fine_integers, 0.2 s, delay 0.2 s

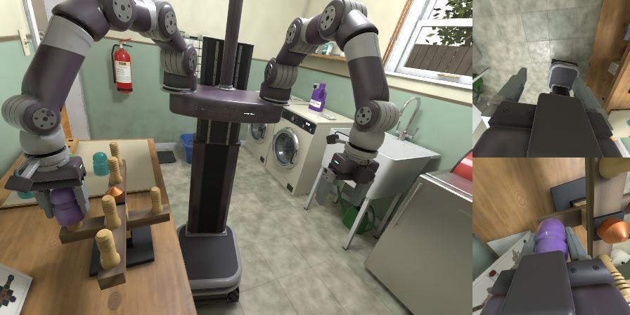R 473 -401 962, -2 7 -100, -17 98 7, 56. L 515 251 1039, 0 0 -100, 0 -100 0, 94. Base. Camera 915 -133 1351, -87 21 -45, 16 98 15
47306,-40121,96225,2687,-31145,-1102,5552,51490,25072,103856,-31413,1,32,9400,0,0,0

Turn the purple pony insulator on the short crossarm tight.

47293,-40144,96196,-4428,-30857,-941,6852,51466,25068,103869,-31406,1,29,9400,-2,-1,6
